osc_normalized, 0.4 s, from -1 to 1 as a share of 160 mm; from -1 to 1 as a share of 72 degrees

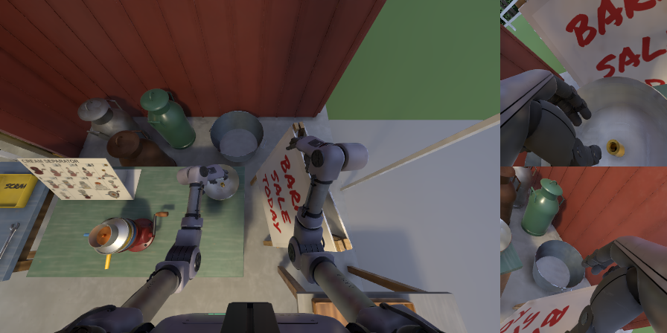R 480 -189 394, 0 0 -100, 87 50 0, 96, tips 15 -12 123, 26 105 124, 5 106 125, -16 106 122, -40 102 103. L 474 163 122, 0 0 -100, -51 86 0, 35, tips 15 -22 124, 23 -72 125, 5 -72 125, -11 -40 66, -27 -38 59. Base. Head 0 69. Camera 216 0 987, 36 0 -93, 0 -100 0

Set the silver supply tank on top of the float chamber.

[0.000, 0.000, 0.000, 0.000, 0.000, 0.000, -1.00, 0.000, 0.000, 0.000, 0.000, 0.000, 0.000, 0.000, 0.000, 0.000, 0.000, 0.000, 0.000, 0.000, 0.000, 0.000, -0.001, -0.003, -0.391, -0.007, 0.000, -0.007, 0.27, 0.000, 0.000, 0.000, 0.000, 0.000, 0.000, 0.000, 0.000, 0.000, 0.000, 0.000, 0.000, 0.000, 0.000, 0.000, 0.000, 0.000, 0.000, 0.000, 0.000]
